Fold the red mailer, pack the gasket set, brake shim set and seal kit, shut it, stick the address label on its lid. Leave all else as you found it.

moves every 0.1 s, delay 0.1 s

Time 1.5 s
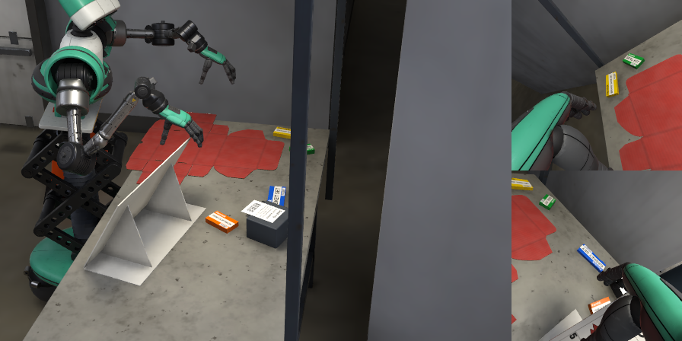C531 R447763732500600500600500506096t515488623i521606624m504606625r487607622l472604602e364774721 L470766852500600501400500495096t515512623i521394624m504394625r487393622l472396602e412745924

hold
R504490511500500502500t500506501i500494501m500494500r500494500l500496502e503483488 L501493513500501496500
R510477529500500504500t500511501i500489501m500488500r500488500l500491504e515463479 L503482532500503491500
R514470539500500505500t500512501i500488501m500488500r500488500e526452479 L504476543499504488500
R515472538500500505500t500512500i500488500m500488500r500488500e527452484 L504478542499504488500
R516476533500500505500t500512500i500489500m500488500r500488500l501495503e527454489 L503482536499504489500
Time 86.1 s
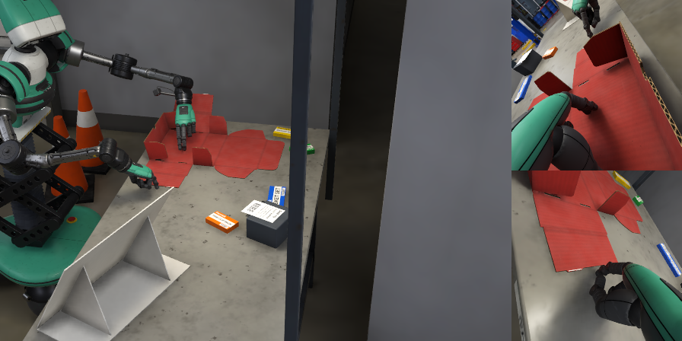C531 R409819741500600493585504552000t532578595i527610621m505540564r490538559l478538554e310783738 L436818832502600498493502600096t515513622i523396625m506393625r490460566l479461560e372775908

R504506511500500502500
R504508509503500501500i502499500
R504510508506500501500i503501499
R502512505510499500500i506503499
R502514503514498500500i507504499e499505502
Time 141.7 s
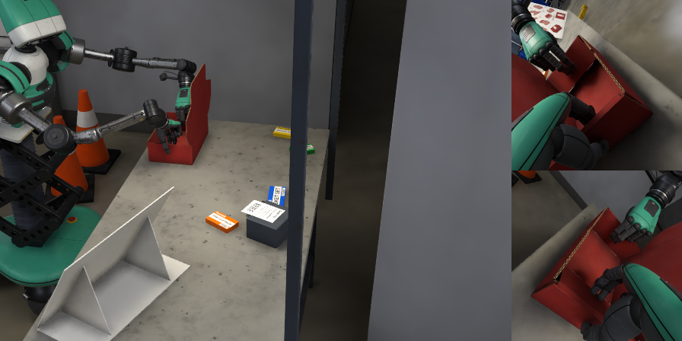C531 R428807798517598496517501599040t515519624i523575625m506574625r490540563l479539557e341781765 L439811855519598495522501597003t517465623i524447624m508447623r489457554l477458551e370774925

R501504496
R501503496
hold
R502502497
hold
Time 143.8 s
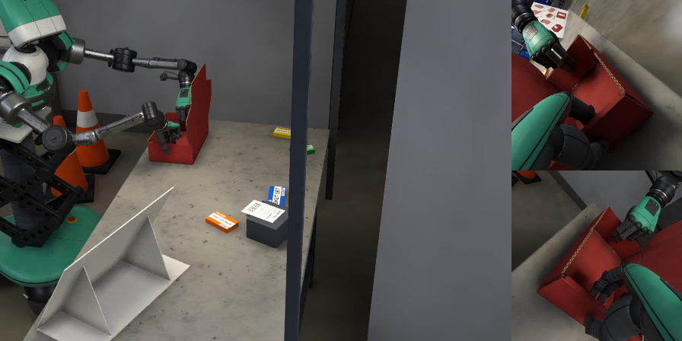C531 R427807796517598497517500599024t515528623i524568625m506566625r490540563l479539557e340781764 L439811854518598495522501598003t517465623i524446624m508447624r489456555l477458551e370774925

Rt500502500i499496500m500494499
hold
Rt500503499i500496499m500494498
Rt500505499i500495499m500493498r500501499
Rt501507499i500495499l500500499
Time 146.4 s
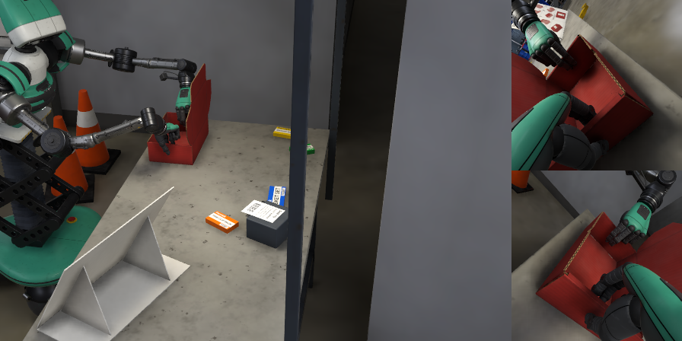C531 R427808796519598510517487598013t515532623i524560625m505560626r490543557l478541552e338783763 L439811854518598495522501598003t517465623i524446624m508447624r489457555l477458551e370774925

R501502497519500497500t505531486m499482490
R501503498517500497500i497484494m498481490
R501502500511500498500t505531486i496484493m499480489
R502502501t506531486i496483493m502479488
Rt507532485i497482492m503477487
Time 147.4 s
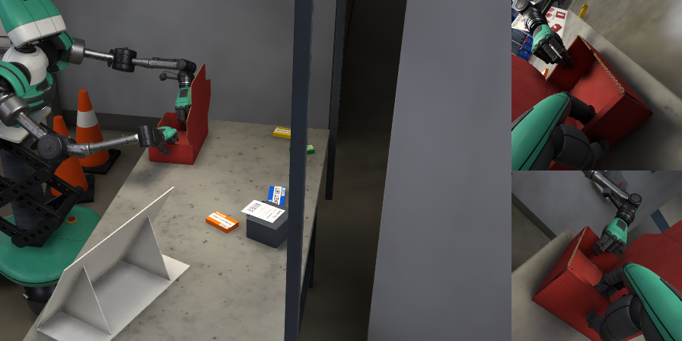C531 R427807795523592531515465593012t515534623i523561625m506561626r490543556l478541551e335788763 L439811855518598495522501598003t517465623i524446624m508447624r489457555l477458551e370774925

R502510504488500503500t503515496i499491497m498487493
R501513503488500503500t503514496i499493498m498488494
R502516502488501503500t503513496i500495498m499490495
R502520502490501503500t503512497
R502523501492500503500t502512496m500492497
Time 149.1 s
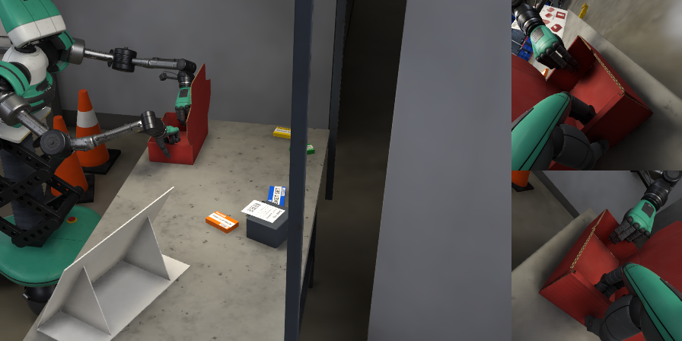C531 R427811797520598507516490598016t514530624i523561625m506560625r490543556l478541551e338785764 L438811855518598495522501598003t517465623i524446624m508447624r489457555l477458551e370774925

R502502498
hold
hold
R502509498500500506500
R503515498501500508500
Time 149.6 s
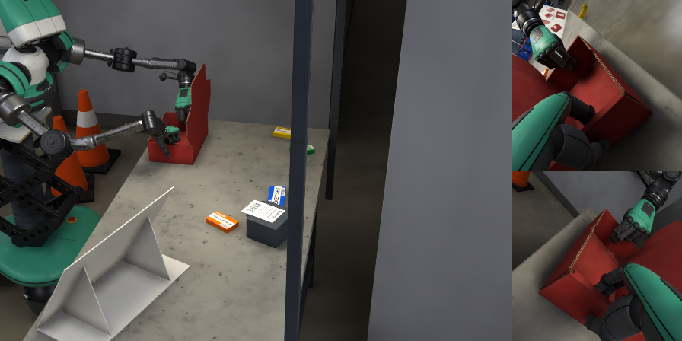C531 R427811797519598507516490598014t514530624i523560625m507559625r490543556l478541551e338785764 L438811855518598495522501598003t517465623i524446624m508447624r489457555l477458551e370774925

R502518498499500501500
R500519497498502494500
R501520497500501501500
R503520497501500511500
R503520497500500507500
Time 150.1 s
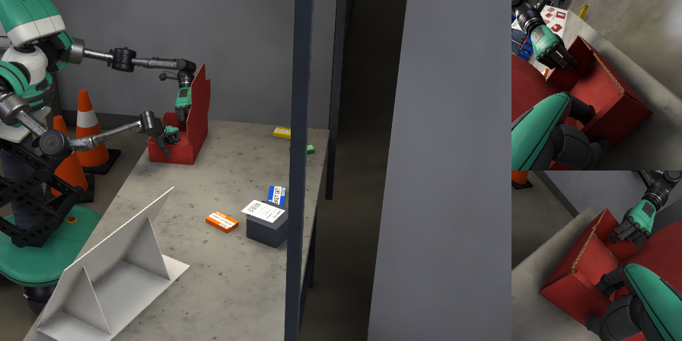C531 R427811797520598507516490598014t514529624i523559624m507558625r490544555l478541551e337785764 L438811855518598495522501598003t517465623i524446624m508447624r489456555l477458551e370774925

R501521497499501499500
R501520496500501499500
R501520497501500505500
R502520497
hold
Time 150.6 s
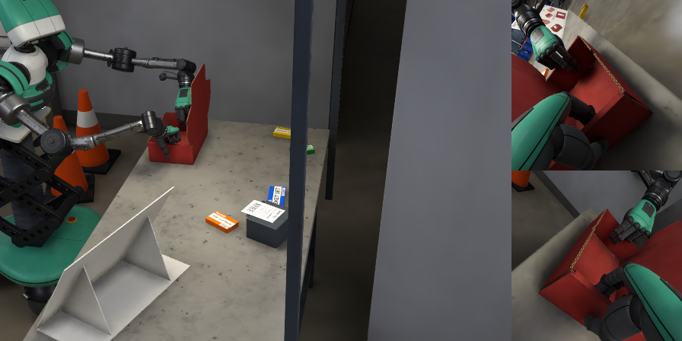C531 R427811797519598507516490598014t514529624i523559624m507558624r490544555l478541551e338784765 L438811855518598495522501598003t517465623i524446624m508447624r489456555l477458551e370774925

R502520497500501504500
hold
hold
R502522497501500507500
R503524497501500508500
R502526496500501502500
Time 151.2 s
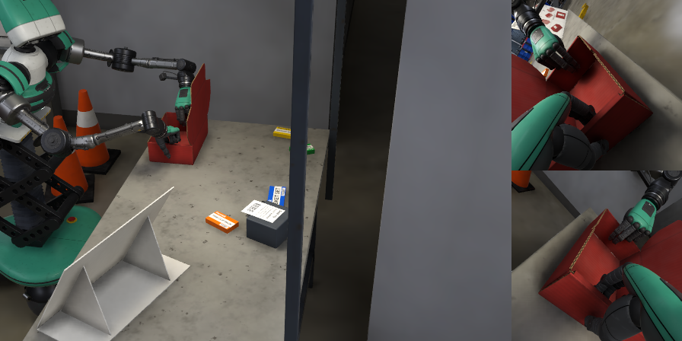C531 R427811797518598507516490598014t514529624i523559624m507558624r490543555l478541551e339784765 L438811855518598495522501598003t517465623i524446624m508447624r489456555l477458551e370774925

R500527496499502495500
R501528496500501502500
R503528497502500512500
R503528497501500508500
R501529496500501500500e491510494
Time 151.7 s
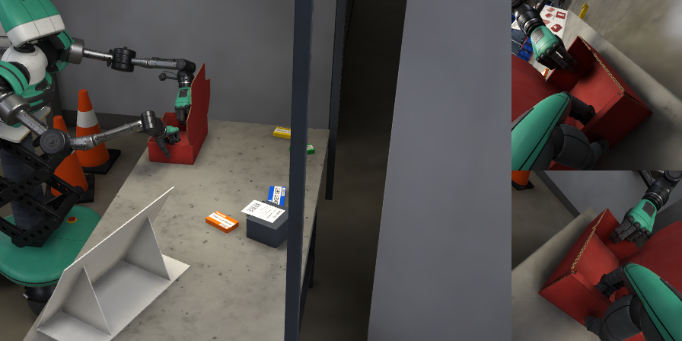C531 R427811797519598507516490598014t514528624i523558624m507558624r490543555l478541551e339784765 L438811855518598495522501598003t517465623i524446624m508447624r489456555l477458551e370774925

R501529496500501501500
R501528496501501506500
R502528496501500508500
hold
hold
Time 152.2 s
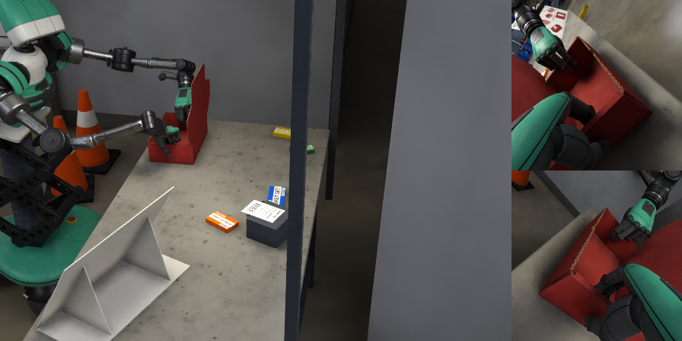C531 R427811797520598506516490598014t513528624i523558624m507558624r490543555l478541551e338784764 L438811855518598495522501598003t517465623i524446624m508447624r489457555l477458551e370774925

R502529496501501505500
hold
hold
R502527496501500508500
R502527496502500509500
R502528496501501502500
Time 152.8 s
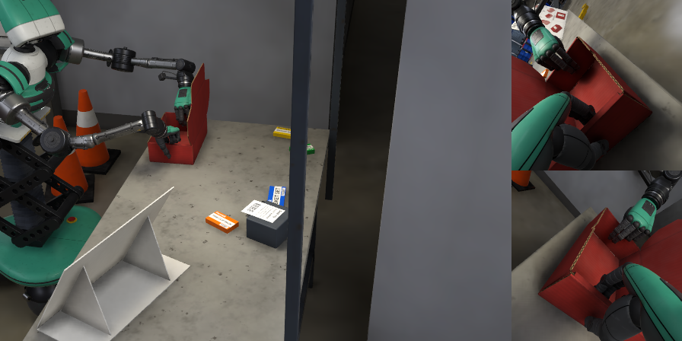C531 R427811797519598506516491598014t513528624i522558624m507558624r490543554l478541551e339783765 L438811855519598495522501598003t517465623i524446624m508447624r489457555l477458551e370774925

R500530496500502496500
R501530496501501503500
R503531496502500512500
R503531496501500509500
R501531495500501501500
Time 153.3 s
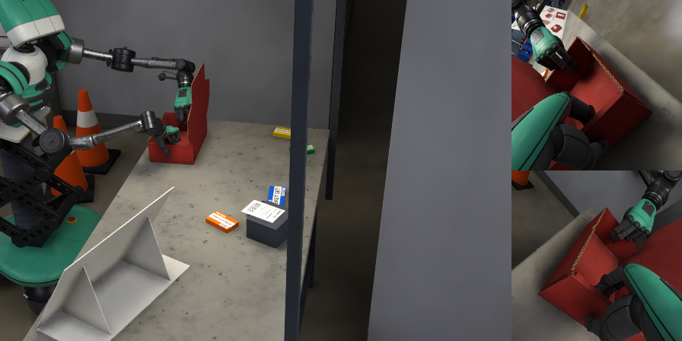C531 R427811797519598507516490598014t513528624i522557624m507557624r490543554l478541551e339784765 L438811855519598495522501598003t517465623i524446624m508447624r489457555l477458551e370774925

R500531495500501501500
R501531496501500507500
hold
hold
hold
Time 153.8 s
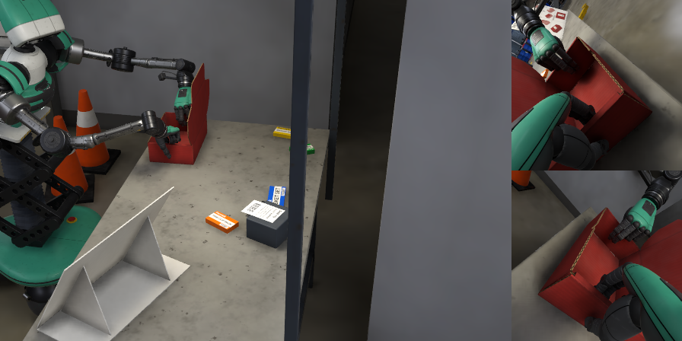C531 R427811797520598506515491598014t513528624i522557624m507557624r490543554l478541551e339784764 L438811855519598495522501598003t517465623i524446624m508447624r489457555l477458551e370774925

R502529495502501509500
R502528495502500510500
R501530495501501502500
R500531495500502495500
R501532496501501503500
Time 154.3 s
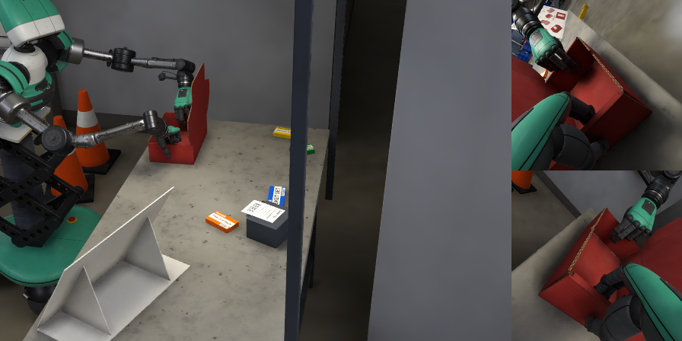C531 R427811797520598506516491598014t513528624i522557624m507557624r490543554l478541551e339783765 L438811855518598494522501598003t517465623i524446624m508447624r489457555l477458551e370774925

R502532496502500513500
R502532496501500510500
R501533495500501501500
R500533495501501502500
R501532495501500507500
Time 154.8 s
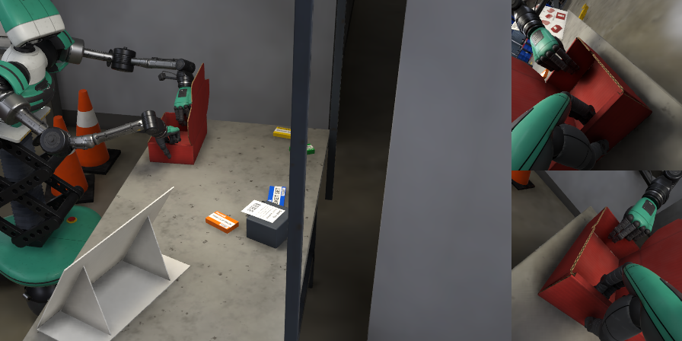C531 R428811797522597506516491598014t513528624i522557624m507557624r490543555l478541551e338784764 L437811855518598494522501598003t517465623i524446624m508447624r489457555l477458551e370774925

R501532496501500509500
hold
hold
R502530495502500509500
R502528495502500510500
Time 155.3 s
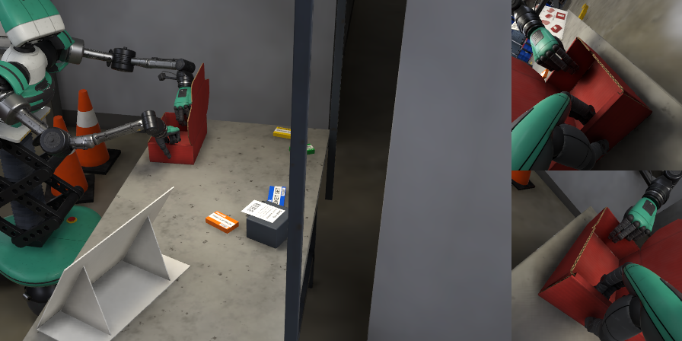C531 R427811797520598506516491598014t513528624i522557624m507557624r490543554l478541551e338784765 L437811855519598495522501598003t517465623i524446624m508447624r489457555l477458551e370774925

R501529495501501503500
R500531495500502496500
R500532495501501503500
R502532496502500513500
R502532496502500509500
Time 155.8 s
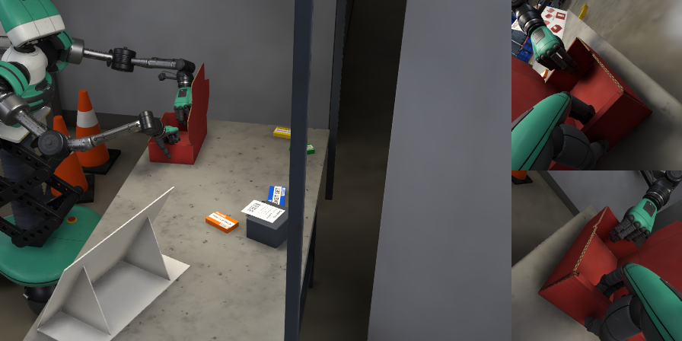C531 R427811797523597506516491598014t513528624i522557624m507557624r490543555l478541552e337785764 L437811855519598495522501598003t517465623i524446624m508447624r489457555l477458551e370774925

R501532495500501501500
R500532495501501502500
R501532496502500507500
R501532496502500508500
hold
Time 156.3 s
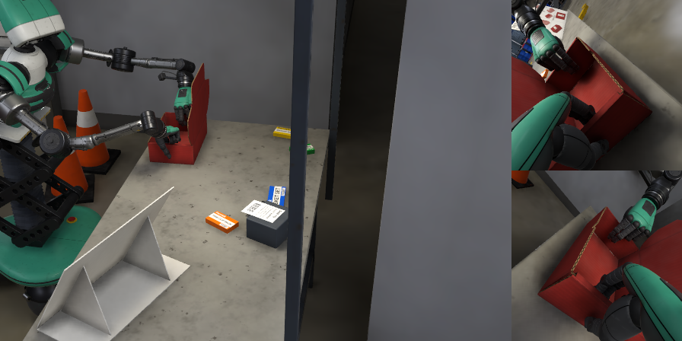C531 R427811797521598506516490598014t513528624i522557624m507557624r490543555l478541552e338784764 L437811855519598495522501598003t517465623i524446624m508447624r489457555l477458551e370774925

hold
R502530495502500509500
R502529495502500510500
R501530495501501503500
R499531495500502496500
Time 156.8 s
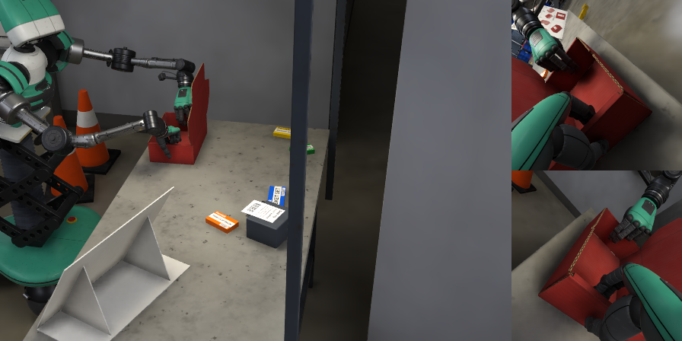C531 R427811797518598506515491598014t513528624i522557624m507557624r490543554l478541551e340783765 L437811855519598495522501598003t517465623i524446624m508447624r489457555l477458551e370774925

R500532495501501503500
R502532496502500513500
R502532496502500510500
R501533495501501501500
R500533495501501502500
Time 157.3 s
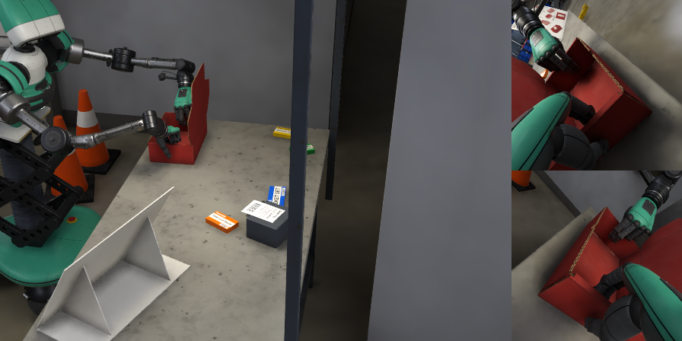C531 R428811797521598506516491598014t513527624i522557624m507557624r490543554l478541551e339783765 L437811855518598494522501598003t517465623i524446624m508447624r489457555l477458551e370774925

R500533495501500507500
R501532496501500509500
hold
R501533495502501506500
hold
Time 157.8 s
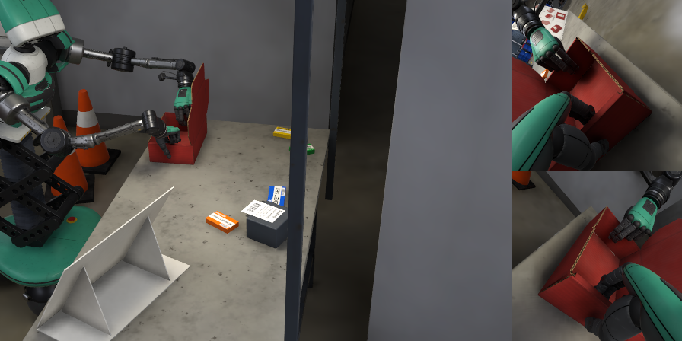C531 R427811797520598505516491598014t513527624i522557624m507557624r490543554l478541551e339784765 L437811855519598495522501598003t517465623i524446624m508447624r489457555l477458551e370774925

hold
R502530495502500509500
R502528495502500510500
R501529495501501503500
R499531495500502496500e484517490
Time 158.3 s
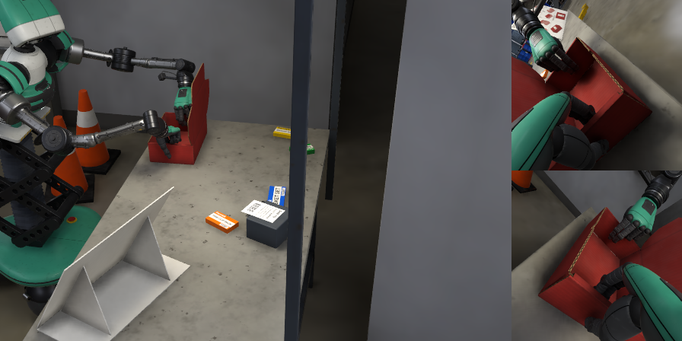C531 R428811797518598506516491598014t513527624i522557624m507557624r490543554l478541551e340783766 L437811855519598495522501598003t517465623i524446624m508447624r489457555l477458551e370774925

R500531495501501503500
R502532496503500513500
R502532496502500510500
R500532495501501501500
R500532495501501502500
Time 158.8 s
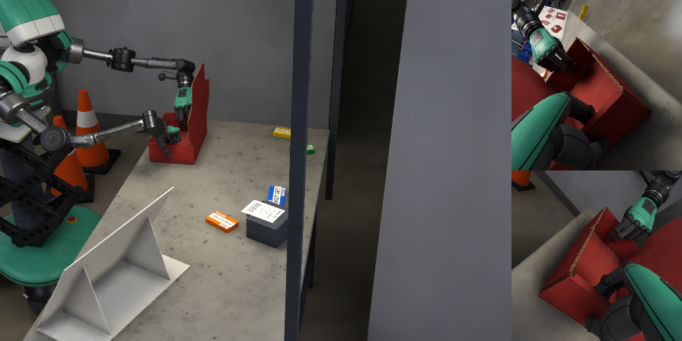C531 R428811797520598505516491598014t513527624i522557624m507557624r490543554l478541551e339783765 L437811855518598494522501598003t517465623i524446624m508447624r489457555l477458551e370774925

R500532495502500507500
R501532496
hold
hold
R501522495501501505500t503521493i499493497m499492496r500500501
R500513495501501503500t499500500i500499500m500499500
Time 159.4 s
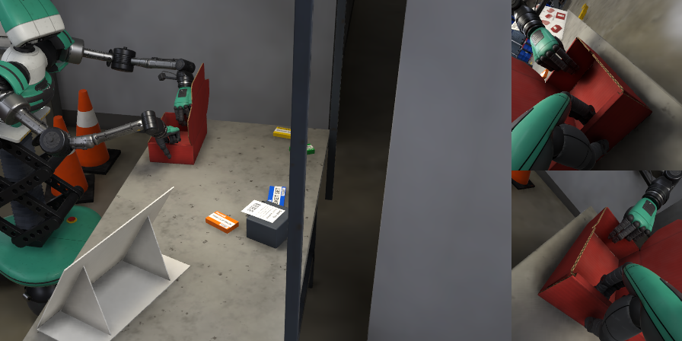C531 R427811797521598506516491598014t513527624i522557624m507557624r490543554l478541552e338784764 L437811855519598495522501598003t517465623i524446624m508447624r489457555l477458551e370774925

R501508496t500499500i500501500m500501500
R501503496t500498500i500501500m500501500
R501499498499501503500t500498500i500501500m500501500
R502495500496501502500t501498500i500502500m500502500
R503493502494500501500t501496500i500508500m500509500r500498503l500499501
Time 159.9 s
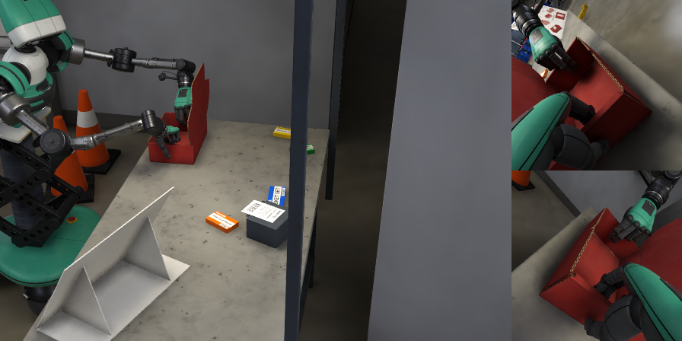C531 R427811797519598505516492598020t512525624i522560625m506560625r490543555l478541552e338784763 L438811855518598495522501598003t518465623i524446624m508447624r489457555l477458551e370774926

R503494503494500501500t502498500i501510500m500510500r500499503l500499503
R503498502496500502500t502500500i501509500m500509500r500498506l500499503
Rt501502500i501505500m500503500r500499503
Rm500499500r500497504l501498503
Rt501508499i500498500m500497499r500499505l501499504
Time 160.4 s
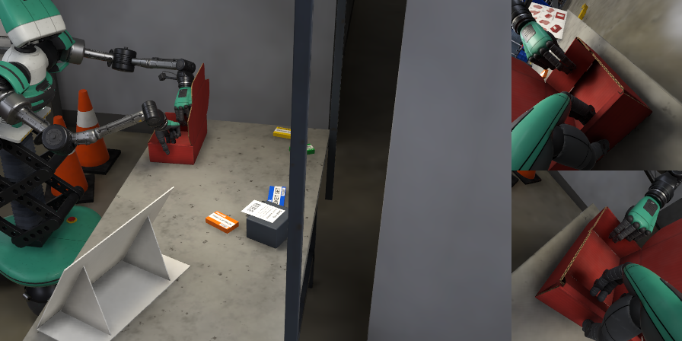C531 R427807797517598497517500599034t515523624i524573625m507572625r490541561l478540555e340781764 L438811855518598495522501598003t518465623i524446624m508447624r489457555l477458551e370774926

Ri500497500r500500503l501500503
Rt501508499i500496500m500496499r500501500l500501500
Rt501508499r500501498
R503504501t501509498i499496499m500496499r500501498l500500498
R505505501t501510498i499495499m500495499
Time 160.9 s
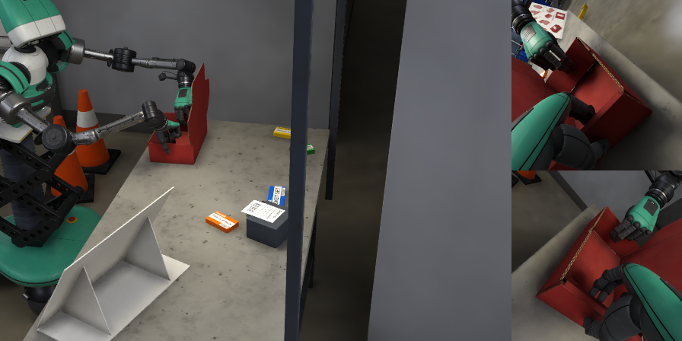C531 R427807797517598497517500599028t515527624i524571625m507569624r490540563l478540557e340781764 L438811855518598495522501598003t518465623i524446624m508447624r489457555l477458551e370774926

Rt501511497i499495499r500500499
R504505500t501512497m499496499
R504505499t500513496i500496499m499496499r500500499
R503504499t500514496l500501499
R503504499i500496499m500496499r500501499
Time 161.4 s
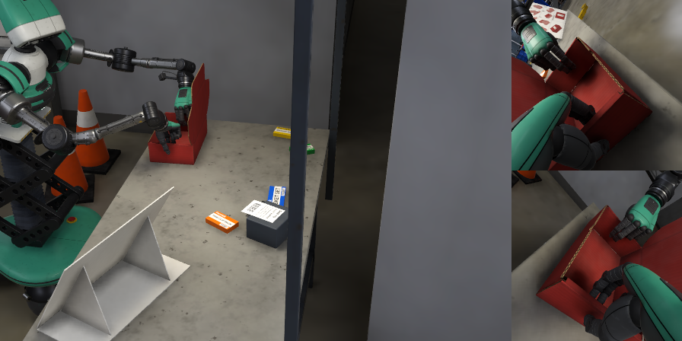C531 R427807796517598497517500599021t516530623i523567624m506566624r490541562l478539556e340780764 L438811855518598495522501598003t518465623i524446624m508447624r489457555l477458551e370774926

Rt500513497i500496500m500495499
Rt500514496i500495499r500500499l501500499
Rt500515496i499494499m500494498
Rt500516495i499494499m500493498
Rt500517495i499494499m500493498r499500499
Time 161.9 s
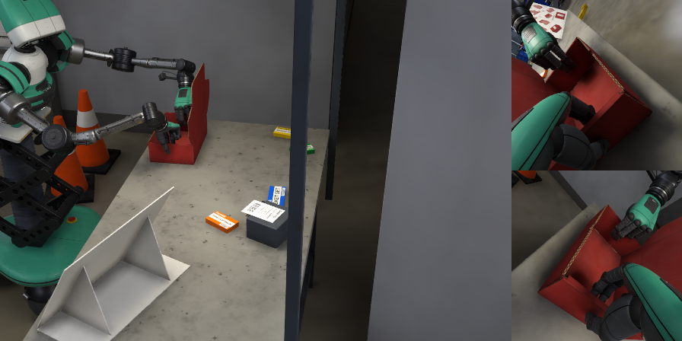C531 R427808796517598497517500599014t515533623i523563624m506563624r490541560l479540555e340780764 L438811855518598495522501598003t518465623i524446624m508447623r489457555l477458551e370774926

Rt501519493i499493498m500492497l500500499
R503503501t501521493i499492498m500491497
Rt501522492i499491497r500501499
Rt501523491m499490496
Rt501524491i499490497r500501499l500501499
Rt502524490m499489495
Rt502525489i499489496r500500499
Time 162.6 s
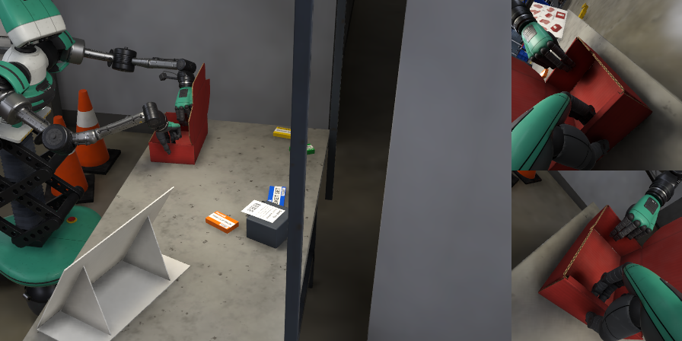C531 R428807796517598497517500599013t515534623i523562624m506562624r490542559l478541553e340780764 L438811855518598495522501598003t518465623i524446624m508448623r489457555l477458551e370774925

Rt502526489m500488495
Rt502527488r500500499
R502504501502500500500t502528488i498488496m499487495
R502504500509500499500t502529487m499487494l501500499
R502504498516500498500
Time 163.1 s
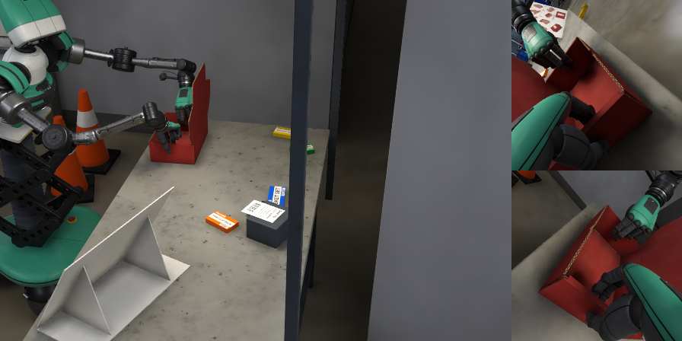C531 R428807796518598498517499599012t515535623i523562624m506562624r490542558l478541553e340781764 L438811855518598495522501598003t518465623i524446624m508448623r489457555l477458551e370774925

R502505497519500497500t503531485i499487495m499486493r500501499l500500499
R502505497520500497500
R502505498520500497500i499486494m499485492r500501499
R502504499518500497500
R502504501511499498500m500484492r500500499
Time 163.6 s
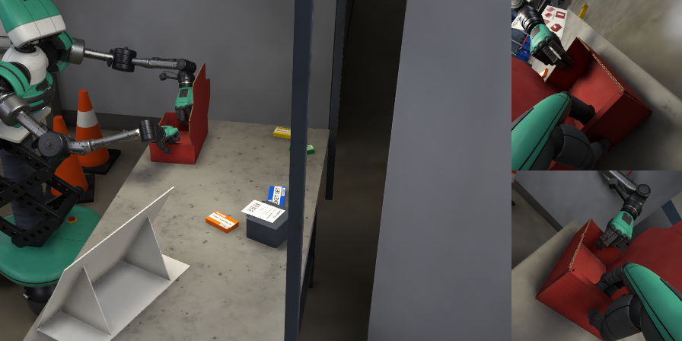C531 R428808795523594527516469594006t513539621i523560624m505561624r490543557l478541551e336786763 L438811855518598495522501598003t518465623i524446624m508448623r489457554l477458551e370774925

R502502503505499500500t505525488i498490496l500501499
R502502503
hold
Ri498489495
hold
Rt505524489m501487493
R503503505495500501500t504517493i499493497m501490494
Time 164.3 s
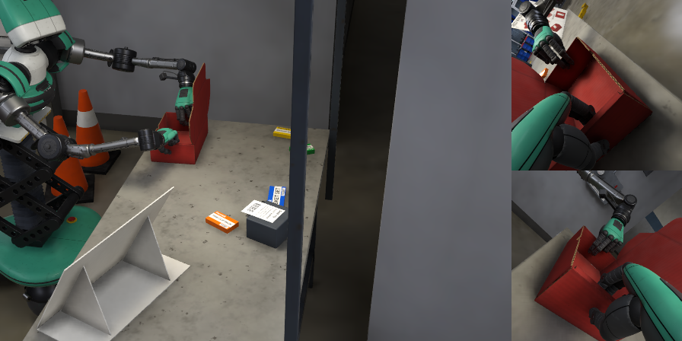C531 R427808794524590536516460590004t513540621i523558623m505560624r490543556l478542551e336787763 L438811855518598495522501598003t518465623i524446624m508448623r489457554l477458551e370774925

R503504506487500502500t503512496i499495498m501492496
R503506507481499503500t502509498i499497499
R503509508480499504500t502506499i499498499m499494497
R503512507482500504500t502506499i500499500m499496498
R503514506484500504500t502507498i500501500m500498499
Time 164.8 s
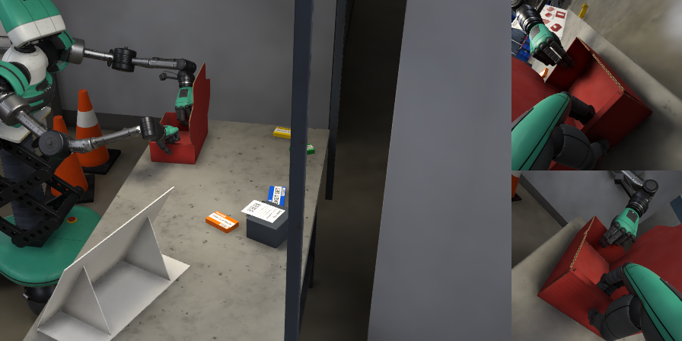C531 R428808795521597515516481597005t513538622i523558623m506559623r490543556l478542551e337784763 L438811855518598495521501598003t517465623i524446624m508448623r489457554l477458551e370774925

R503514505486500503500t503508498m500500501
R502517505488500503500t502507498m500501501
R502520504492500503500t502507498i500501501
R502521502t503509497
R502522501
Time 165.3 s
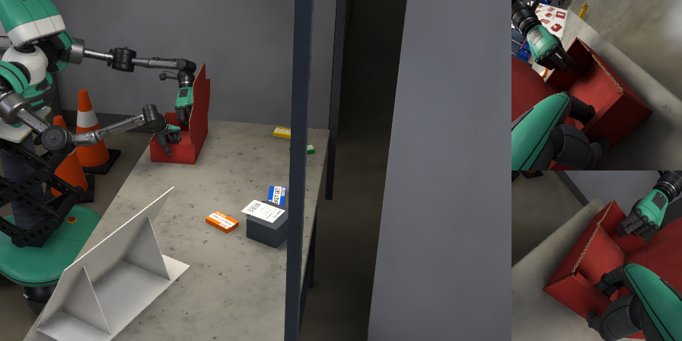C531 R428811796519598494517503598009t513535623i523559623m506558623r490543554l478542550e340782765 L438811855518598495521501598003t517465623i524446624m508448623r489457555l477458551e370774925

R501523500e498503500
R501523500t502510497e499503499
hold
hold
R504504499500500501500 L504504499500500501500
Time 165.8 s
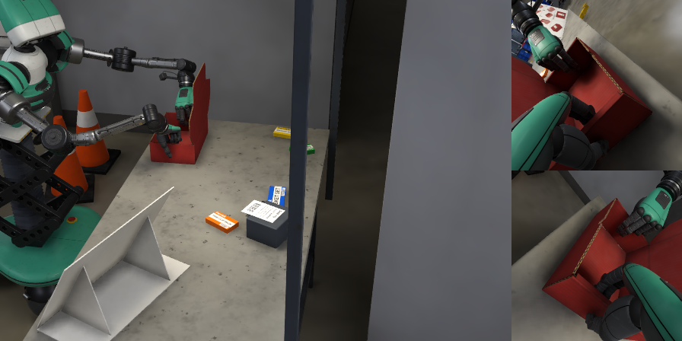C531 R428812797520598493517504598012t514532624i523560624m506559623r490543552l478542550e339781764 L438811855518598495521501598003t517465623i524446624m508448623r489457555l477458551e370774925

hold
Rt502513497i500499500m500499500
Rm500498500
hold
R501505501
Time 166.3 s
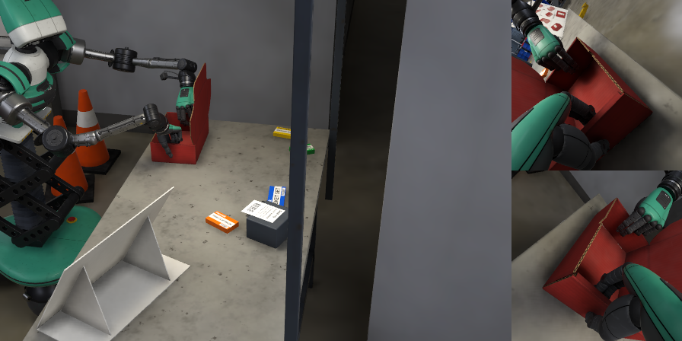C531 R429811796520598492517504598009t515534624i523559624m506558623r490543554l478542550e339781764 L439811855518598495521501598003t518465623i524446624m508447624r489457555l477458551e370774925

R500509501501500502500 L500507499t502470486i496512494m497512493
R498518501501500504500 L499513498500501501500t501476490i497509496m497509495
R497524501501500505500 L498517498500501502500t500480492i498507497m497507496
R497524501 L499518498t500483494i499505498m498506497
Lt500484495m500505498
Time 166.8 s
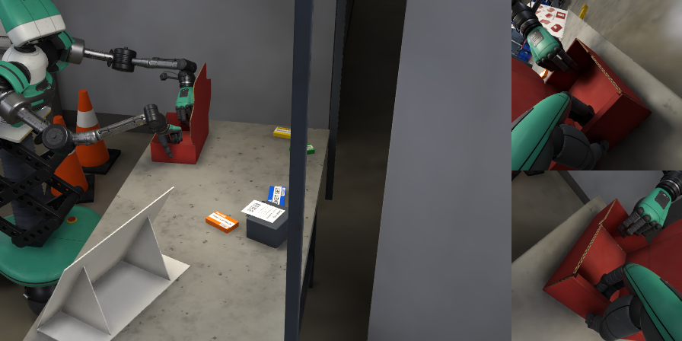C531 R429812797519598493517504599010t513533624i523559624m506557623r490543554l478542550e340781764 L439812855518598494522501598004t516466623i523446624m505448623r489457555l477458551e370774925

Lt501485496i500504499m500504499
Lt500486496i500503499
Lm500503499
Lt500486496
hold
Lt500487496i500502499m500502499
R498523499
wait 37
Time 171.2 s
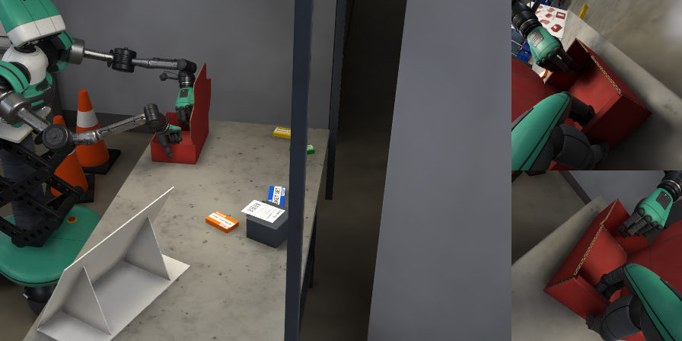C531 R428812797519598492517504599011t512532624i523559624m506557623r490543553l477542550e340781765 L439812855518598495522501598005t516468624i523447624m506448624r489457554l477458551e370774924

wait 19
R499516499t504517494i500498499m500499499r500500503l501499501 L500512499t501484495i499503499m500504498
R500509500t506529488i499492497m500493496l501499502 L501508499t502472489i498509497m499509495r501501503l501501501
R501503501t507537482i498488495m499489494l501500501 L501503499t504464482i497513494m499513492
R502497501t507537482 L501499499t504464482i497514494r500500502l501500500
R502497502502501502500t508538481i499491496m499490495 L500499499t504463482i497515493m500515492
R501498502 Lm499515491
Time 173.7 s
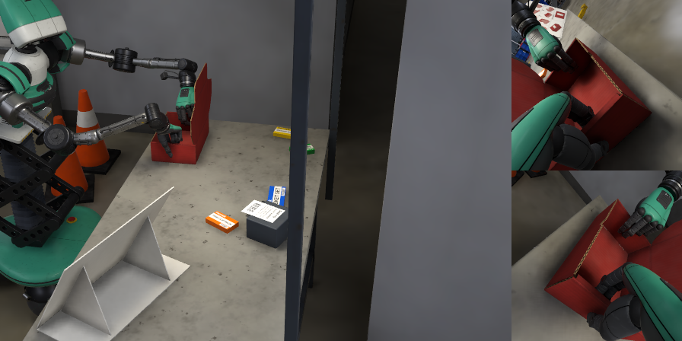C531 R429811796517598492516505599004t512535624i521553622m505554622r490544555l478542551e340781765 L439811855517598496522501598003t516466624i521447624m505448624r490457555l478458551e371774925

Rt507537481
Li503515493
Rm500489494
Rr500499500 B501499500
Rm501489494 Lt501463481i495513493 B505498499
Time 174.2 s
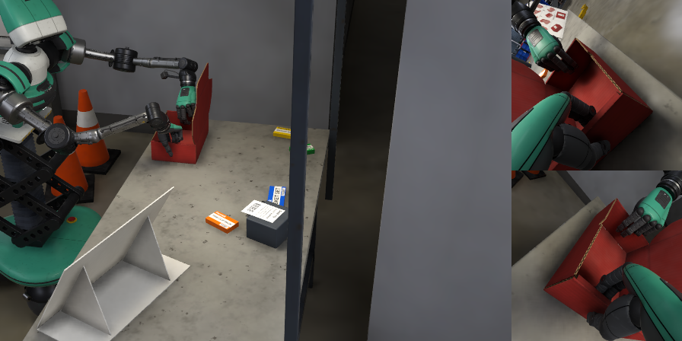C531 R429810797516598493517505598004t513535624i522553622m504554622r490544555l478542551e341780765 L439811855517598495522501598003t519467624i526448624m507449623r490457556l478458551e371773925

B510495498
L500503497 B515493497
B520490497
B524488496
B528485495
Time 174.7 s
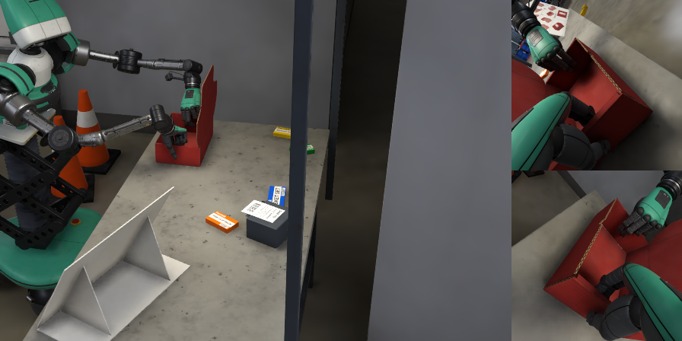C531 R434810791516598492518505598003t513535624i522553622m507554622r490544555l478542551e345780761 L445810850517599495523501597003t518466624i523447624m507449624r490457556l478458551e376773920

B531484494
B535483494
B536482494
Lt500464482 B537482494
B537482494
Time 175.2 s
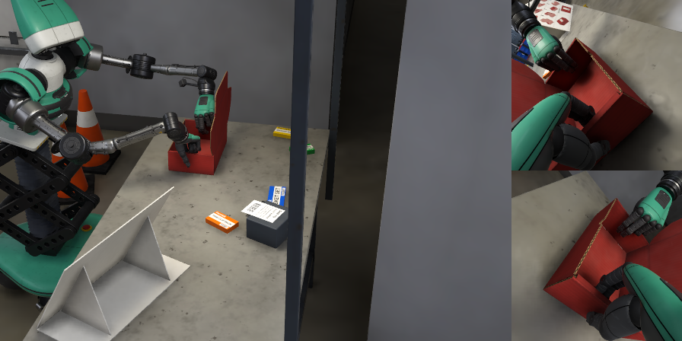C531 R448811776516598492520505598003t513535624i522553622m507554622r490544555l478542551e357780748 L460811835516599495525501597003t518466624i523447624m507449624r490457556l478458551e391773907

B536482494
B534482494
B532483494
B530485495
B526487496
